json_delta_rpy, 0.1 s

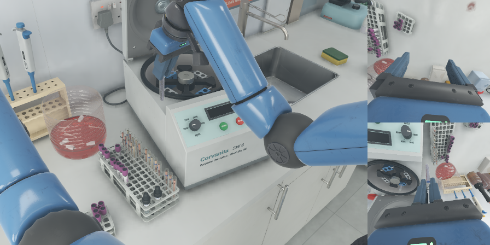R 683 -159 329, 37 3 -93, -7 100 0, 11. L 683 216 252, 0 0 -100, 0 100 0, 94. Camera 143 256 743, 57 -52 -64, -65 -76 4

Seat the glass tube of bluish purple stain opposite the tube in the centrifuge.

{"right": {"position": {"x": 7.3, "y": -22.2, "z": -1.0}, "rotation": {"roll": 0.2, "pitch": -0.2, "yaw": -1.7}, "grip": 0.08}}
